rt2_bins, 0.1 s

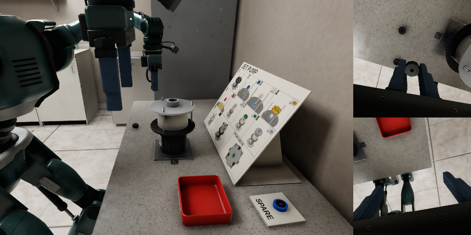R 390 -264 304, 0 1 -100, 0 -100 -1, 110. L 428 186 186, 1 0 -100, 13 -99 1, 24. Base. Camera 458 -615 404, 6 92 -40, 100 -7 0

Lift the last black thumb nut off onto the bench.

0 128 128 128 128 128 128 0 124 134 111 128 128 89 255 128 128 128
